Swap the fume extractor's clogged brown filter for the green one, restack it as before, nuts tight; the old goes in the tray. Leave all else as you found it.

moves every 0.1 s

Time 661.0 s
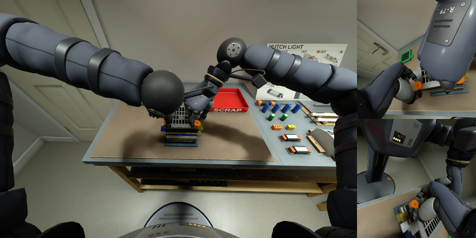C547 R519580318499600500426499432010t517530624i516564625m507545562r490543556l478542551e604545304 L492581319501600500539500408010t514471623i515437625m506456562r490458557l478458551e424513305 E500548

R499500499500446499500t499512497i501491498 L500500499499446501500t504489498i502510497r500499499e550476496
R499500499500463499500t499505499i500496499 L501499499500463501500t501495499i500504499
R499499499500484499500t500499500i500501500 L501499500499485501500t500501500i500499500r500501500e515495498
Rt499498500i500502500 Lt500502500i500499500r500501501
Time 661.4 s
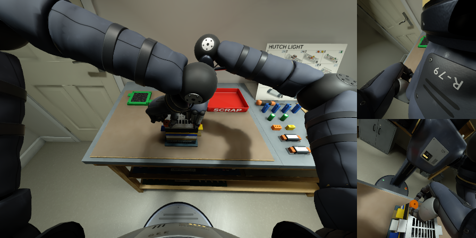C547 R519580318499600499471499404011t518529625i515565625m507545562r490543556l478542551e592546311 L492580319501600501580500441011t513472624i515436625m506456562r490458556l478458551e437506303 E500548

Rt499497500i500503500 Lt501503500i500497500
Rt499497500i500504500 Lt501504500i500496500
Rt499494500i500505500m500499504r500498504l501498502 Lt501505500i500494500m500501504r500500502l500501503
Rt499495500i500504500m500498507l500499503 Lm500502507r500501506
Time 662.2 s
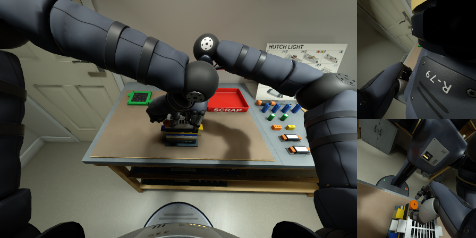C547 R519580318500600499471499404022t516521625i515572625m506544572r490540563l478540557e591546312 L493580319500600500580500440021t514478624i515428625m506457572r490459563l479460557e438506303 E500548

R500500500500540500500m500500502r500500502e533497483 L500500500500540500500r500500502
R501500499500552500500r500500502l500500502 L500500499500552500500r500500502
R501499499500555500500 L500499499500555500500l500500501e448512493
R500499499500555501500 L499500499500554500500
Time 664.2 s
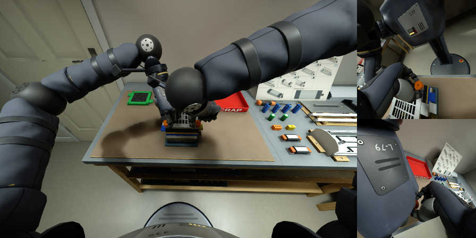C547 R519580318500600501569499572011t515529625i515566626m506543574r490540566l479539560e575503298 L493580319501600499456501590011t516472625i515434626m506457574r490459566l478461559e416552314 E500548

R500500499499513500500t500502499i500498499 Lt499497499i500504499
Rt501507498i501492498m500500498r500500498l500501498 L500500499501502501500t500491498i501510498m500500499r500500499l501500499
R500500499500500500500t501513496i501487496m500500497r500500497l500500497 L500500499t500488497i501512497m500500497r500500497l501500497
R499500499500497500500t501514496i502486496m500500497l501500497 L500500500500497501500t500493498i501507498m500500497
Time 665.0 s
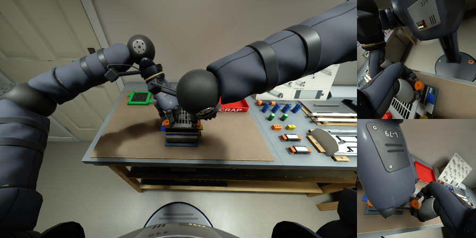C547 R519580318500600500535500594009t516530624i515565625m506544569r490540561l479539555e586506297 L493580319499600500423500564010t513472624i515436625m507456568r490459561l479460555e406551309 E500548

R500500500500446500500m500500497l500501498e558526486 L500500500500446500500t504489498i501509498m500500497l501499498
R500500500500448500500i501493498m500500497r499501498 L500500500500448499500t504487497i501510497m500500497r500499497l500499498
R501499500500451500500t499507498m500501498l500501499 L500500499500451499500t503486497i501511497m500500497l500499498e477475478
R501499500501454501500t499506498r500501499l500501499 L500500499500454500500t504485496i502512496m500499498
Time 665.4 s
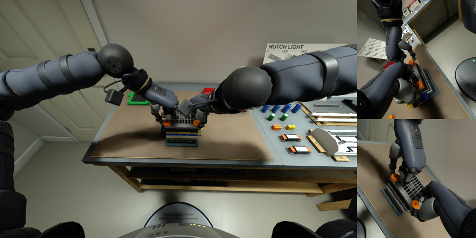C547 R519580318500600499458501591010t516530624i515565625m506544565r490541558l479540553e609518290 L493580319500600500400500491010t514471624i515437625m507456565r490459558l479459552e393543299 E500548

R500500500501456501500t499507498r500502499 L500500499500456500500m500499498r500499499l500499499
R500500500500458500500e518521493 L500500499500458500500m500499499
R500499501500459500500e511525500 L500500499500459500500r499499499
R500499501500459500500e505535510 L501500499500458500500e519471506
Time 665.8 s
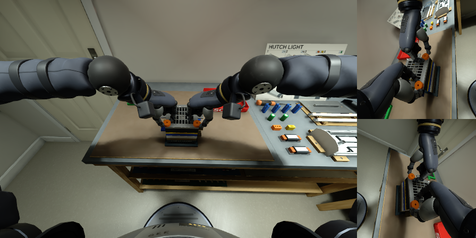C547 R519580318500600500412500547010t516529624i515564625m506545565r490543558l479541552e618530288 L492580319500600500425500433010t514470624i516436625m507455563r490458557l478458551e393534297 E500548

R500500501500457500500t499509498i501494499 L501500500500457500500
R500500501500455500500t499511497i501493498m500500499r500500499 L501500500500455501500e537469514
R500500500500451500500t498512497i501491498l500501499 L501500500500451501500
R500500500500447500500t498513496i501490497m500500499 L501500500500447501500e556471516
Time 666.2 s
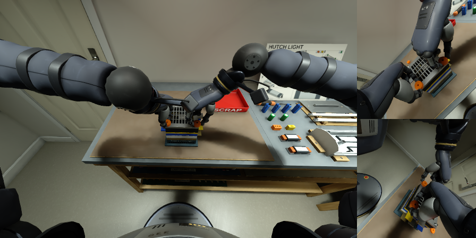C547 R519580318500600500400500491010t517529624i516564625m506545564r490543557l478541552e614541296 L492580319501600500475500403010t513470624i516436625m507455563r489458556l478458551e408521302 E500548

R499500500500445500500t498515496i501489497r500501499 L501500500500445501500t506486496r500499499
R499500500500444500500i502488496m500500499e458508531 L501500500500445501500e559472505
R498500500500444499500 L501500500500445501500e558463492
R498500500500449499500t498510497i501491498 L501499500500449501500t505490498i501509498e548473492
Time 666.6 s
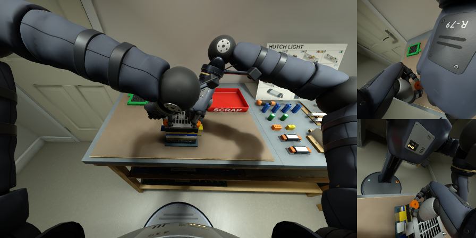C547 R519580318499600500447499415009t517530624i516563625m506545563r490543556l478542551e598545308 L492580319501600500562500421010t514470624i516436625m507455563r490457556l478458551e431507303 E500548

R498500500500469499500t499503499i500498499 L501499500500469501500t501497499i500503499
R498500500t500499500i500501500m500500501 Lt499501500i500499500
Rt499498500i500502500 Lt499502500i500498500
Rt499497500i500503500 L500500500499500500500t500503500i500497500
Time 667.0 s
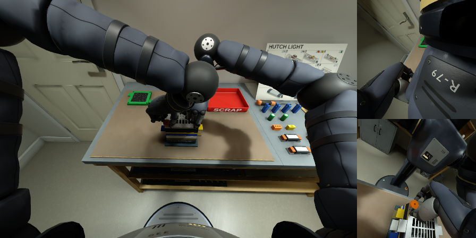C547 R519580318499600499471499404012t518528625i515565625m506545563r490543556l478542551e592546311 L492580319500600501581500441012t513472624i515435625m507455563r490457556l478458551e438505303 E500548

Rt499495500i500504500r500499501 L500500500t500505500i500496500m500500501r500501501
Rt499494499i500505500m500499505r500500503l500500503 Lt501506500i500495500m500501505r500502503l500500503
Rt499496500m500500506r500498506l501498505 Lt502504500m500500506r500502506l501502505
Rt499498500i500503500m500500506r500499503l501497504 Lm500500506r500500505l501503504
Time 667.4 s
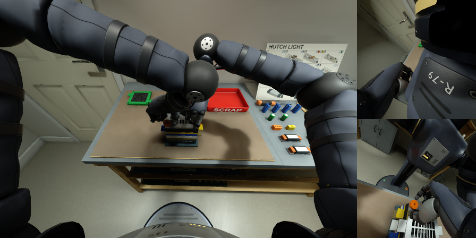C547 R519580318500600500471500404020t516522624i515571625m506544568r490542560l478541554e591546311 L492580319500600500581500441020t514478624i515429625m507456567r490459559l478459554e438505303 E500548

Rt499499500m500500506r500497504l500498504 Lt501501500i500499500m499500506r500500503l501502504
R500500500500505500500t499500500m500499504r500498503l500499503 L500500500500505500500r500500502l500501503
R500500500500525500500m500500502r500499503l500500502 L500500500500525500500r500500502l500500502
R501499499500544500500m500500501r500500502l501500502e537497481 L500500499500545500500m500500502r500500502l500500502e466503496
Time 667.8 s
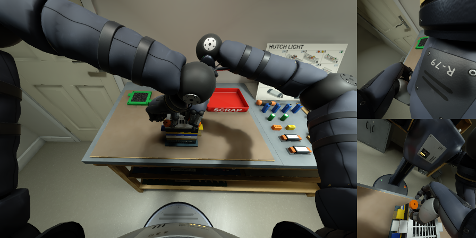C547 R519580318500600500456500410022t515521624i515572625m506543573r490540564l478539558e595546310 L493580319500600500570500428022t515479624i515428625m506456573r490459563l478461558e435506302 E500548

R501499499500553500500 L500500499500553500500r500500502
R500499499500555500500r500501501e542491470 L500499499500554500500
R500500500500555500500 L499500499500554500500r500501501e443521489
R500499500500554501500 L499500500500553500500r500501501
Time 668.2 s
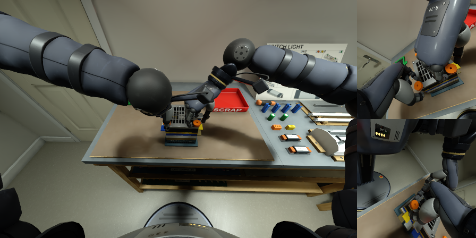C547 R519580318501600500405501470021t515521624i515572625m506543574r490540566l479539560e612542298 L493580319500600500496500400022t515479624i515428625m506456574r490459565l478461559e413512300 E500548

R499499499500549501500e523478473 L499500500500549499500
R500500499500544501500 L500500500500545499500
R500500500500542500500 L500500500500542500500
R500500500500541500500e499475491 L500500501500541500500e478522492
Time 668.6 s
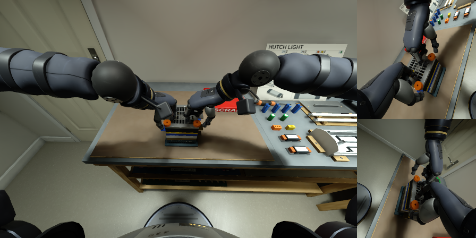C547 R519580318500600500408500539021t515521624i515572625m506543574r490541566l479539560e618533289 L493580319499600500432500426022t515479624i515428625m506456574r490460566l478461559e396524295 E500548

R500500500500540501500 L499500501500540499500
R500500499500542501500 L499500500500541499500e492535506
R499499500500543500500e474468508 L500500501500543500500e500547516
R499499501500545500500 L499501501500545500500e509547520
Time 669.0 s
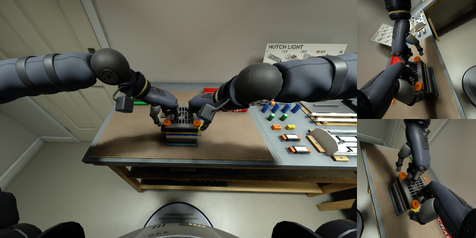C547 R519580318500600500448500585021t515521624i515572625m506543574r490541566l479539560e612521289 L493580319500600500402500480022t515479624i515428625m506456574r490460566l478461560e392539298 E500548

R499500501499549500500e454465515 L499501501500549500500
R499501500499552500500 L500501500500552500500
R500500500500554500500e441471515 L501500499500554500500
R500500500500555500500t500506500i500496500 L501500500500554500500t500495500i499505500
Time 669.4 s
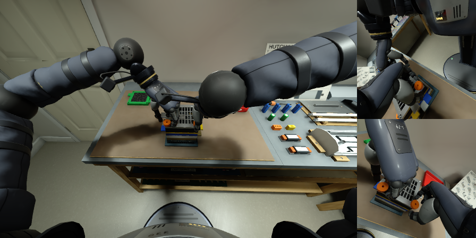C547 R519580318499600501522500598021t515521624i515572625m506543574r490541566l479539560e591507296 L493580319500600500416500554022t515479624i515428625m506456574r490460566l478461560e403550307 E500548

R500500499499555499500t500511500i500490500e445484510 L500500500500555500500t500491500i500509500
R499501499499548499500i500490500 L500501500500548500500t500495499i500504499m500500499
R499500499500527499500t500503499i500498499 L501500500501527501500t500498500i500503500m500501500
R500500498499509500500t501506498i501494498m500500498r500500498l500500498 L501500500501508501500t500502500i500504500
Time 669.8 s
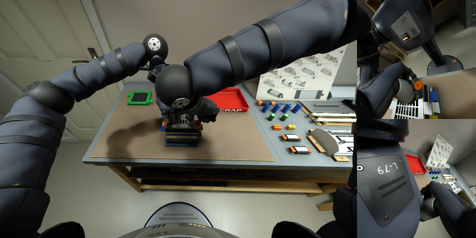C547 R519580318501600501576499565011t515529625i515567625m506543574r490541566l479539560e573502298 L493580318500600499465501594013t515473624i515434625m506456574r490460566l478461560e418552314 E500548

Rt501510497i502489497m500500497r500500497 Li500501501m500500501
Rm500500497l501500497 Lt500497500i500503499m500499500
Rt500509497i501489497m500500497r500500497 Lt501490498i501508497m500500497r500500497l501500498
Rt500510497i501488497m500500497r500500497l501500497 Lt501487497i502512496
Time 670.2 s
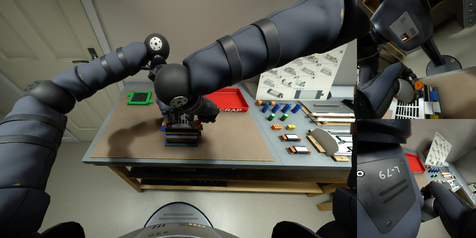C547 R519580318500600500577500563009t516531624i516566625m507544570r491540562l479539557e573503299 L493580319500600500466500594010t515471624i515435625m506456573r490460565l479461559e418552315 E500548

R500500499500493500500t499504498i500493498m500500497 L500500500500493500500m500500497r500500497l501500497
R500500500500472500500t499504499i501494498m500500497r499500497l500500498 L500500500500473500500t501488497i502513496m500500497r500500497e476496490
R500499500500453500500t499506499i501492498m500500497l500500498e541507493 L500499499501454500500m500500497l501500497
R500499499500446500500m500500497r500501497l500500498 L500499499501446500500m500500497r500500497
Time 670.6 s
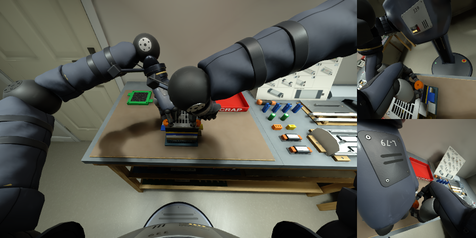C547 R519580318500600500548500588010t516530624i515566625m507544566r490540559l479539554e582504297 L493580319499600500434499575009t514470624i516436625m506457569r490460561l479461556e409550311 E500548

R500499499500446501500t500504499i501496499m500500497r500501498l500501498 L500500500500445500500t502488497m500500497l500500498
R500500499500447501500t500505499i501494499m500501498e558528485 L500500500500446499500m500500497r500499497l500500498
R501500500501449500500t500505498r500501499l500501499 L500500500500448499500
R500499500501452500500t500508498i501491498m500501499l500501499 L500499499500452499500m500500497r500499498l500499498e479475479
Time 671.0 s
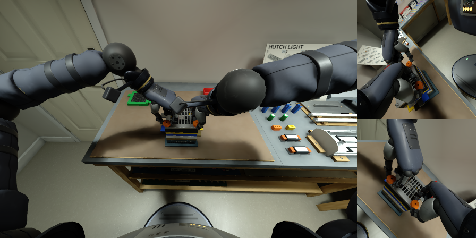C547 R519581318500600500470500595010t515530624i515566625m507544563r490541557l479540552e606516292 L492581319499600500400499504009t514471624i516436625m506457566r490460558l479461553e394545301 E500548

R500500500500455500500t500509498i501490498r500501499 L500500499500455499500
R500499500500457500500t501509498r499501499l500501499 L500500499500457500500t503487497i501512497m500499498r500499499l500499499
R500499500500458500500t501510498r499501499 L500500499500458500500
R500500500501459500500t501511497i502489497e510530503 L500500499500459500500e513475503
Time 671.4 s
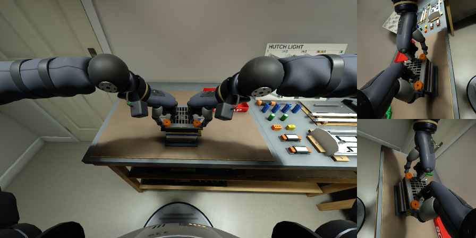C547 R519580318500600499418501557010t515529624i515565625m507545563r490542556l478542551e617528287 L492580319500600500419500442010t514470624i515436625m506456563r490459557l478460552e392534297 E500548

R500500500501458500500t501512497r500501500e503534511 L500500500500458500500t504487496m500499500r499499499l500499499e522470507
R500500501500456500500t501513496i502489497 L501500500500456500500
R500500501500454500500t501514496i502488497 L501500500500454500500e541471515
R500500500500449500500t500515496 L501500500500450501500
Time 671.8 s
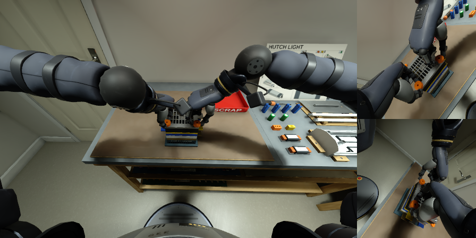C547 R519580318500600500400500495010t516529624i516564625m507545563r490543556l478542551e616540294 L492580319501600500471500404010t514470624i515436625m506455563r490458556l478459551e404522301 E500548

R500500500500446500500 L501500500499446501500e558473516
R499500500500445500500 L501500500499444501500
R499500499500444500500e458506530 L501500500500444501500e558473503
R499501499500444499500 L501500500500445501500e554472496
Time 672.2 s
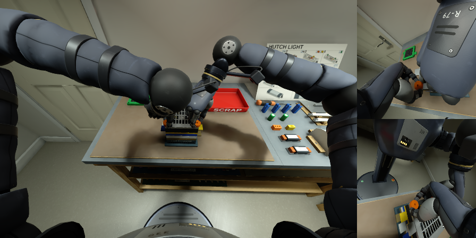C547 R519580318499600499436499424010t516529624i516564625m507545563r490543556l478542551e601546306 L492580319501600500550499414010t514471624i515436625m506455563r490458556l478459551e428511305 E500548

R499500499501455499500t500508498i501493498 L501499500500455501500t502493498i501507498e542477492
R499500500501477499500t500501500i500499500 L501500500499477501500t500499500i500501500
Rt500499500i500502500 Lt501501500i500498500
R499500500500499498500t499498500i500503500 L500500499499499500500t501502500i500497500
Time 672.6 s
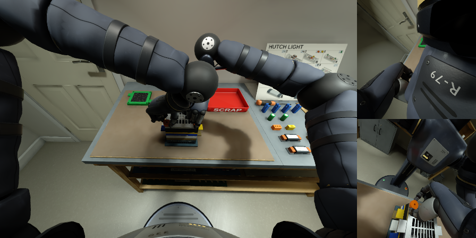C547 R519580318499600500471499404012t517527625i516565625m507545563r490543556l478542551e592546311 L492580319500600500580500441012t513472624i515435625m506455563r490458556l478459551e438505303 E500548

Rt499497500i500504500 Lt501503500i500497500
Rt499494500i500506500m500499502r500499502l500499501 L500500500t501506500i500495500m500500502r500501502l500501501
Rm500499506r500498504l500499504 Li500495500m500501505r500501504l500501503
Rt499497500r500497505l501498506 Lm500500506
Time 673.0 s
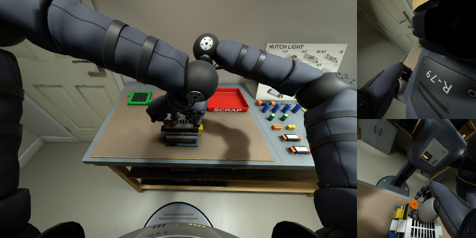C547 R519580318500600499472499404020t516522625i516571625m507544565r490542558l478541552e591546312 L493580319500600500581500441020t514477624i515429625m506455565r490459558l478459552e438505303 E500548

Ri499501500m500500506r500499506l500500504 Lm500500506r500501506l501501505
Rm500500506l500500503 Lm500500505
R500500500500510500500r500500504 L500500500500510500500m500501504r500501505
R500500499501532500500r500500502l501500502 L500500500500532500500m500501503r500500502l500500502e478499496
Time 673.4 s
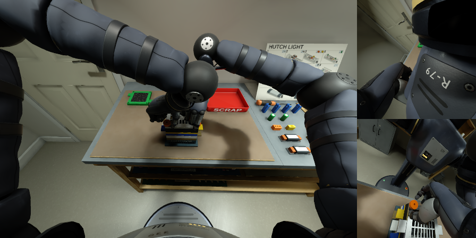C547 R519580318500600499466499406022t516521625i515572625m507544573r490541564l478540557e592546311 L493580319500600500577500436022t514478624i515428625m507456572r490460564l478461557e437505303 E500548

R501500499501548500500r500500502 L500499499500549500500r500500502
R501499499500554500500r500500501e544493472 L500499498500554500500l500500502
R500499500500555501500m499500501l500499501 L499500499500554500500
R500500500500555501500 L499500500500554500500l501500501e443523489
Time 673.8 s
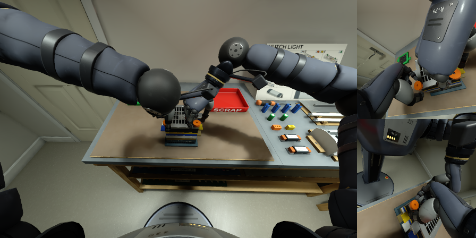C547 R519580318501600500410501457022t516521625i515572625m506544574r490540566l479540559e609543300 L493580319500600499510499401021t514478624i515428625m507457574r490460566l478461559e417510301 E500548

R500500500500552501500m500500501e528481470 L499500500500552499500
R500499499500547501500e517474475 L500499500500547499500
R500499499500543501500 L500499500500543499500
R500500499500542501500 L500500500500542499500
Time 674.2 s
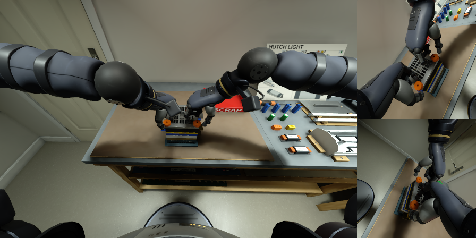C547 R519580318500600500404500528022t516521625i515572625m506543574r490540566l478539559e618534289 L493580319500600500441500419021t514478624i515428625m507457574r490460566l479461559e398521296 E500548

R500500500500541500500 L500501501500541500500
R499500500499541500500e489474500 L499500501500541500500
R499500500499543500500 L499500501500542499500e493537508
R499499500500544500500e472466508 L500500500500543499500e502550517
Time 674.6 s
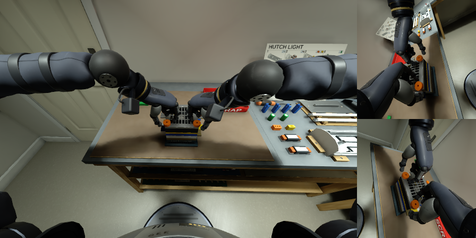C547 R519580318500600499439500579022t516521625i515572625m506543574r490540566l478539559e614523289 L493580319500600500405500469021t514478624i515428625m507457574r490460566l479461559e391534296 E500548

R499500501500546500500 L499501500500546500500e512544521
R500500501500549500500 L499501501500550500500
R500500500500552500500e444468516 L501500500500552500500
R500500500500554500500 L501500500500554500500
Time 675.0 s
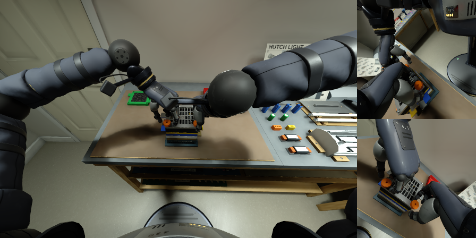C547 R519580318499600500507500600022t516521625i515572625m506543574r490540566l478539559e595509294 L493580319500600499409500541021t514478624i515428625m507457574r490460566l479461559e400549305 E500548

R500500499499555500500t499510500i500491500e442479511 L500500500501555500500t501493500i500508500
R499501499499555500500t499504499i500498500 L500500500501555500500t500489500i500512500
R499500499499543499500t500509498i501493498m500500498r500500499l501500499 L501499500500542500500t500498500i500502499
R500500499499521499500t500505500i500494500m499500500r500500501l501500500 L501500500500520501500t501494499i501506498m500500499r500500498l500500499
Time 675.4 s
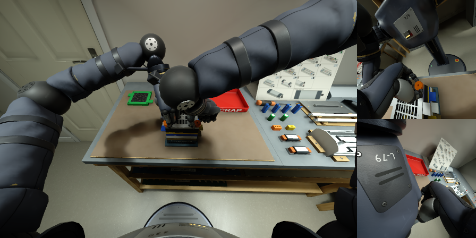C547 R519580318500600501574500567013t515528624i515568625m507544574r490540566l478539559e574503299 L493580319501600499462501592012t515472624i515434626m507457574r490460566l479461559e417552314 E500548

R500500499t500502500i500501500r500500501 Lt501489497i502511496m500500497r500500497l500500497
Rt501500500i500499500m500500501
Rt501506498i501494498m500500498r500500498l500500499 Lt500494499i501506499m500500497r500500497l501500497
R500500500500488500500t501510497i502488497m500500497r500500497l500500497 L500500500500488500500t500495499i501504500m500500497r500500497e490495496
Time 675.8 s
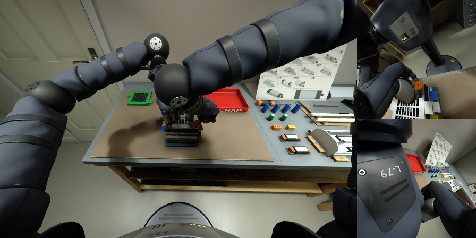C547 R519580318500600500577500564011t515530624i515567625m506544574r490540566l479539559e573503299 L493580319500600500466500594011t516471624i515435625m507456571r490460563l479460556e419552315 E500548

R500500500500466500500t501511496i502487496m500500497r500500497 L500500500501466500500m500500497l500499498
R500499499500450501500t501512497i501487497m500500497r500500497l501500497e545509492 L500500499501450500500t500494499i500506499m500500497r500500497l500500498
R500499499500446501500t500508498i500492498m500500497r500500497 L500500499500446500500i500507498m500500497l500499498
R500499500501446500500t499504499i500496499m500500497r500500497l501501498 L500500500500446499500t502492498i500507498m500500497r500499497l500499498
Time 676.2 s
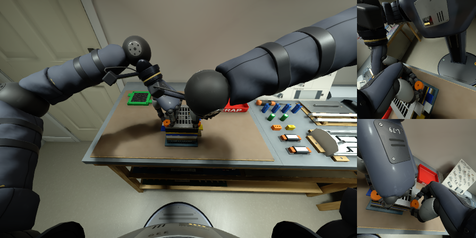C547 R519580318500600500523500597009t516531624i515566625m506544570r490540562l479539555e590507296 L493580319499600500416499555010t513471624i515436625m507456567r490460560l479460554e403550308 E500548

R500500500501447500500i501495499m500500497r500500497l500500498e556529484 L500500500500446499500t503490497i501508497m500500497l500499498e466485474
R500500500500449500500m500500497l500501498 L500500500500449499500t503488497i501509497r500499498l500499498e474475476
R501499500500453500500t499506499i501494499m500500497r500501498 L500499500500453499500t503487497i501511497m500499498r500499499
R501499500500456500500t500508498i501493498l500501499 L500499500500455500500t504486496i502512497r500499499
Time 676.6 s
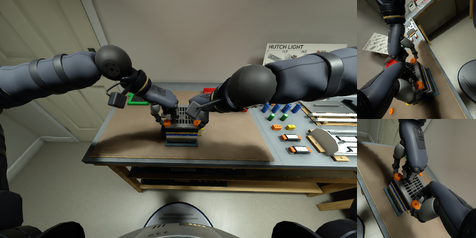C547 R519580318500600500449500586009t516530624i515565625m506544566r490540559l479540553e611520289 L493580319500600500402500481010t514471624i515436625m507456564r490459557l478458551e392541298 E500548

R501500501500458500500t500509498i502491498m500501498r500501498l500501499 L500500500500457500500r500499499e500475493
R500500501500459501500t500511497i502490497m500501498l500501499 L500500499500459500500r500499499
R500500501500459501500t499513496i501489496r499501498l500501499 L501500499500459500500r500499499e516473504
R500500501500458500500i501489497 L501500500500458500500e524470508
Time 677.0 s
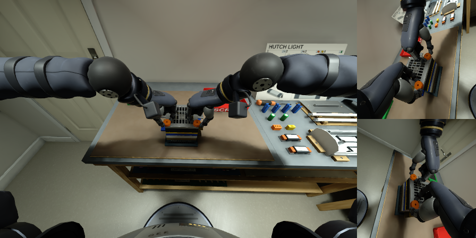C547 R519580318500600500408500539009t516530624i516564625m506545563r490541557l478542552e618531288 L492580319500600500432500427009t514470624i516436625m507455563r490458556l478458551e394530297 E500548

R500499501500458500500r500501499 L501500500500458500500
R500500501499455500500r500501499 L501500500499454500500e541471514
R499500501499449499500 L501500500499449500500
R499500500499445500500 L501500500500446501500
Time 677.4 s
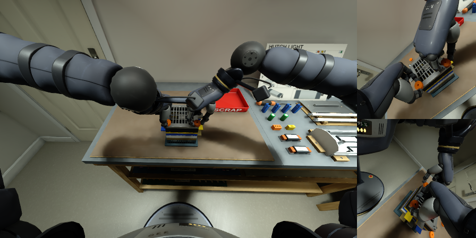C547 R519580318500600501404500472009t517530624i515564625m506545563r490542556l478542551e613539297 L492580319501600500494500400009t514470624i516436625m507455563r490458556l478458551e411518302 E500548

R498500500499444500500 L501500501500445501500e559479512
R498500500499444499500 L501500500499444501500e557474502
R498500500500445499500 L500500500499444501500e552475497
R498499499499459499500 L500499500500459501500e537481494
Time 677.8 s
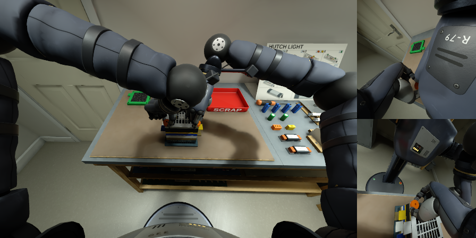C547 R519580318500600500447500415009t517530624i516564625m506545563r490543556l478542551e596544309 L492580319501600500562500422009t514470624i516436625m507455563r490458556l478458551e434507304 E500548

R498498499499481499500 L501498500500482501500e519487493
R498497499 L500497500
R498495499 L500496500499499500500
R498494499 L500495500
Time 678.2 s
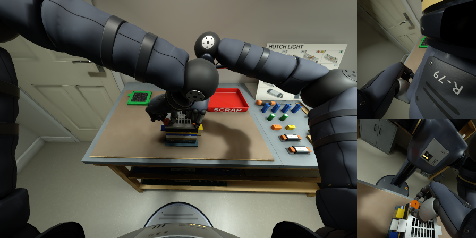C547 R519579318499600500471500404009t516531624i515564625m506545563r490543556l478542551e592543311 L492579319500600501581500441009t515470624i516436625m507455563r490458556l478458551e438504302 E500548

R498494499t498510497i501490497 L500494500
R499495499t498506499i501495499
Rt499504499i501496499 L501498499
Rm500500501r500500501l500499501
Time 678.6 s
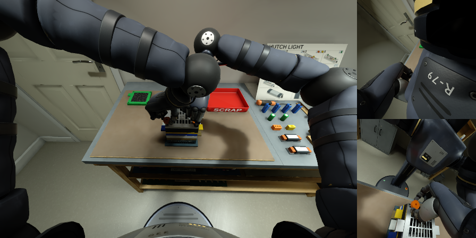C547 R519577318500600500471500404010t513530624i516565625m506545563r490543556l478542551e591543311 L493577319500600500581500441009t516470624i516436625m507455563r490458556l478458551e438503301 E500548

Rt501505499
Rm500500502r500500501
hold
hold
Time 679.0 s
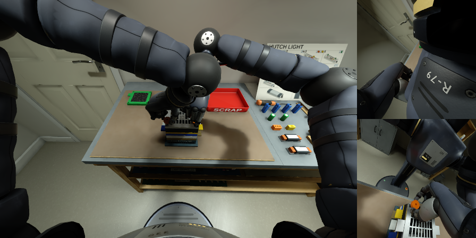C547 R519577318500600500471500404010t514530624i516565625m506545565r490542557l478541552e591543311 L493577319500600500581500441009t516470624i516436625m507455563r490458556l478458551e438503301 E500548

R500497500500501500500 L500498500500503500500
R500493502500505500500t501506499i500494499r500500501 L500494501500506500500
R500492507500509500500 L499492504500511500500
R499494513500513500500 L499494509500515500500
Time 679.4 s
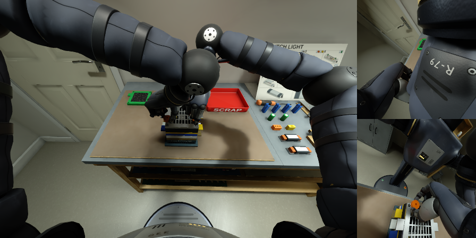C547 R519575319500600500465500407010t514530624i515566625m506545565r490542558l478541552e592542311 L493575320500600500575500434009t516470624i516436625m507455563r490458556l478458551e435503301 E500548

R499497519500515500500e503496498 L498496515500518500500e484501498
R499499524500516500500e501496499 L498498519500519500500
R498500528500516500500e499498500 L499500521500518500500
R498500531500516500500e497499501 L499501524500518500500
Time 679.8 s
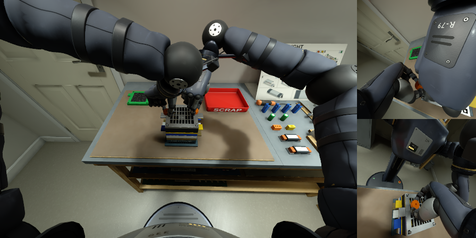C547 R518574329500600499443500418010t514531624i515566626m506545565r490542558l478541552e592541310 L492574327500600500554500416009t516470624i516436625m507455563r490458556l478458551e428505301 E500548

R498500533500516500500t502505498e495500502 L498500527500519500500
R497500533500515500500e492500503 L497500528501519500500
R497500533500515500500t502506498i501493498e491499503 L498500528501518500500
R498500533501516500500t501507499i501492498m500500499r500500499e492499503 L498499528500518499500
